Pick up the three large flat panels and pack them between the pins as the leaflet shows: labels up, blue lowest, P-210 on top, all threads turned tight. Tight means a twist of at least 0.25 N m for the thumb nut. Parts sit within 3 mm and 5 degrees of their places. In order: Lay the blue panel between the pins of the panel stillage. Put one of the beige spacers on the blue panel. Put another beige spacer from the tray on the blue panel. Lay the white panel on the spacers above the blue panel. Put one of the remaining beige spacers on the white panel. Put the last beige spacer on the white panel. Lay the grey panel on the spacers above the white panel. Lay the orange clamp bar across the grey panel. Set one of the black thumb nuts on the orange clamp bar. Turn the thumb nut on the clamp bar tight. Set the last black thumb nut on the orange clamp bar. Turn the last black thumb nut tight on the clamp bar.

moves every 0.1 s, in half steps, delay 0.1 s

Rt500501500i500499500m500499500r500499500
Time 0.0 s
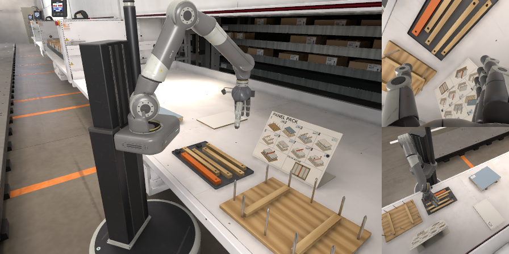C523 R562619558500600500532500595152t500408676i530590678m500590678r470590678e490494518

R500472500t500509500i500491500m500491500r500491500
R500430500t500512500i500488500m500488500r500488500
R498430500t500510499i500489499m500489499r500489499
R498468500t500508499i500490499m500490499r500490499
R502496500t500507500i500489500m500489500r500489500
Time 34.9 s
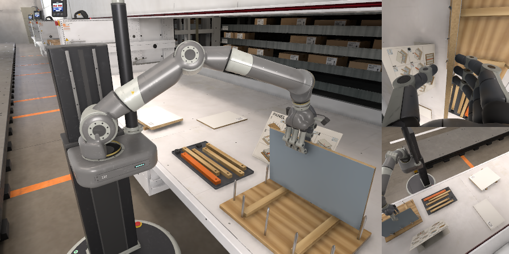C523 R611616480528594519423534446038t500469676i530530678m500530678r470529678e496528474

R442516459514500481500
R440526458516500480500
R437532456514500481500
R440538458514500481500e470464429
R443542461514500481500m500499500r500499500e479478423
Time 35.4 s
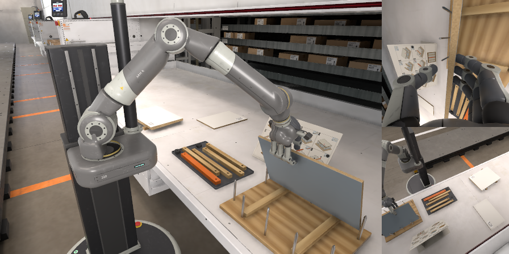C523 R596622469545584531431554452037t500469676i530529678m500529678r470529678e483510460

R447544460511500483500i500498500r500499500
R449546462509500486500r500499500
R452548467510498488500i500497500m500497499
R454554469507498492500r500499499
R459560470503500495500i500496499
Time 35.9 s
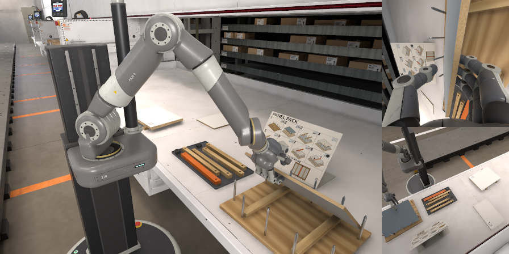C523 R581635459556573539440568458038t500469676i530531679m500530679r470530679e480508441

R464560473503500495500m500496499
R476538483i500495499
R490512492
Ri500495499m500495499r500498500
Rr500498500
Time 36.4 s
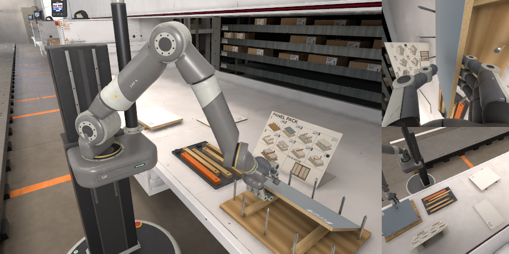C523 R574647454559570541442571460037t500469676i530530679m500530678r470530678e484513434

R500498500i500495498
R498510498i500495498r500498499
R497526495498500502500m500496498
R496538491
R492542491r500499500
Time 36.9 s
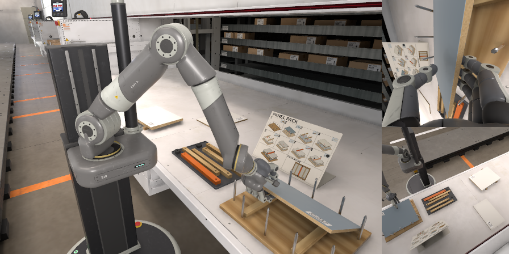C523 R573650453558571540442571460036t500469676i530528678m500528678r470529678e486515434

R491546494i500496499
R491550496
R491552498m500496500
R493552497m500496500
R493550497r500499500
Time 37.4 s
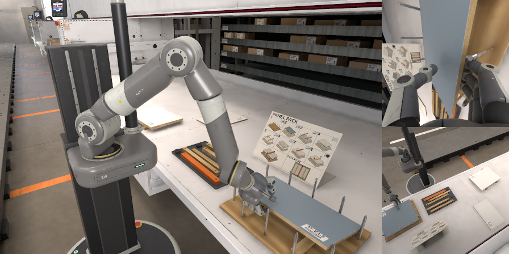C523 R571664451558571540441570459036t500469676i530528678m500529677r470529678e493523431

R496546499
R496540499
R494534499
R493528497r500499500
R493520495
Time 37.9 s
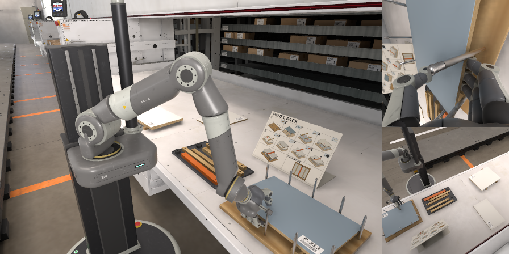C523 R569677450558571540442570460035t500469676i530528678m500528678r470529678e499534429

R495518495i500498500
R495516497m500498500r500501500
R486508491
R473500481
R466498477m500499499
